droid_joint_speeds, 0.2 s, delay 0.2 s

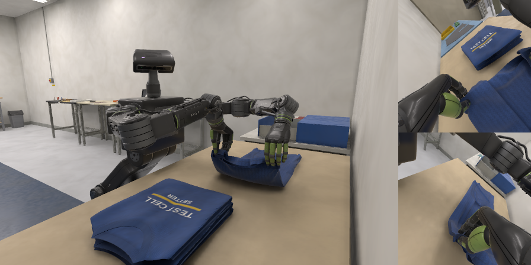R joints 91 33 -78 112 102 -68 -11, 371 -3 936, -1 -5 -100, -1 100 -5, 1, tips 14 33 125, 21 49 125, 2 49 125, -13 48 122, -27 49 110. L joints 94 11 -84 46 -59 74 123, 589 -7 935, -1 -4 -100, 0 100 -4, 2, tips 17 -43 122, 21 -60 126, 4 -59 126, -13 -52 122, -28 -53 109. Torso joints 309. Base. Camera 796 -798 1202, -53 82 -21, 84 54 0

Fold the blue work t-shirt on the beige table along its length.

[0.17, -0.21, 0.06, -0.18, 0.10, -0.16, 0.09, 1.00, 0.000, 0.000, 0.000, 0.000, 0.000, 0.000, 0.000, 0.000, 0.000, 0.000, 0.000, 0.000, 0.000, 0.000, 0.000, 0.09, 0.08, 0.08, -0.05, 0.08, 0.14, -0.05, 1.00, 0.000, 0.000, 0.000, 0.000, 0.000, 0.000, 0.000, 0.000, 0.000, 0.000, 0.000, 0.000, 0.000, 0.000, 0.000, 0.000, 0.000, 0.000, 0.00]
